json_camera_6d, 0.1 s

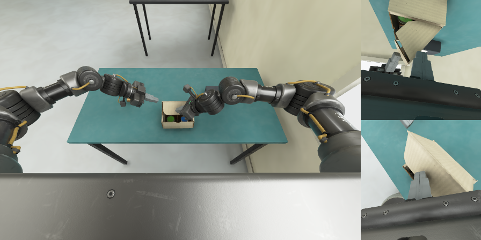R -9 -49 664, -60 8 79, 47 -77 44, 0. L -126 -102 681, 76 20 62, -11 -89 43, 0. Base. Head 0 60. Camera 715, 0 -50 -87
{"right": {"position": [-0.009, -0.049, 0.664], "rotation": [-0.645, -0.637, -0.423, 0.469, -0.766, 0.439], "gripper": 0.000}, "left": {"position": [-0.126, -0.102, 0.681], "rotation": [-0.638, 0.398, 0.659, -0.111, -0.895, 0.433], "gripper": 0.000}, "base": [0.000, 0.000, 0.000], "head": [-0.001, 1.052]}

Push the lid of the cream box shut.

{"right": {"position": [-0.010, -0.049, 0.665], "rotation": [-0.644, -0.637, -0.424, 0.468, -0.766, 0.440], "gripper": 0.004}, "left": {"position": [-0.104, -0.127, 0.682], "rotation": [-0.682, 0.280, 0.676, 0.118, -0.870, 0.479], "gripper": 0.004}, "base": [0.000, 0.000, 0.000], "head": [-0.001, 1.052]}
